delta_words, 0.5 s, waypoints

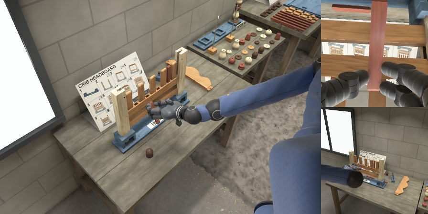R -26 948 871, -65 46 61, -69 -2 -72, 15, tips 0 -19 175, 15 18 177, -15 18 177. Base. Camera 1889, 1 74 68, 100 -1 0

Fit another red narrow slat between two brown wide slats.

R left 35 up 88 near 10 tipaway 18 tipleft 18 close 15t500511496i500490497m500492497 B500500500
